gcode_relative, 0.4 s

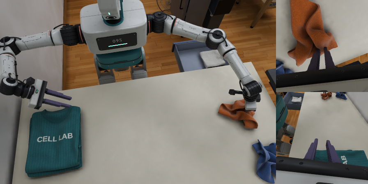R 384 -294 993, 14 75 -64, 98 -18 0, 32. L 528 668 837, 4 37 -93, -94 32 9, 16. Base. Camera 843 -6 1871, -45 7 -89, 18 98 -2

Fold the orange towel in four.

T2 G91 G1 X-3.6 Y1.4 Z-0.1 A0.0 B0.0 C0.0 S8.0
